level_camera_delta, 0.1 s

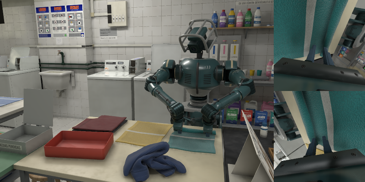R 249 540 1348, 20 79 57, -25 61 -75, 21. L 401 542 1303, 18 79 58, 24 -61 76, 24. Base. Camera 1397, 0 22 98, 100 2 0

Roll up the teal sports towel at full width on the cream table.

R498494492490500504506 L498494492490500503503 B500500500
